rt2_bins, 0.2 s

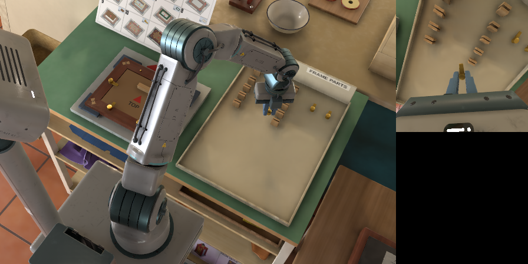R 574 -130 99, 2 0 -100, 54 -84 1, 14. Base. Camera -280 -302 1319, 47 23 -85, 49 -87 4

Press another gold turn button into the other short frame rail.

0 110 167 128 128 129 165 255 128 128 128
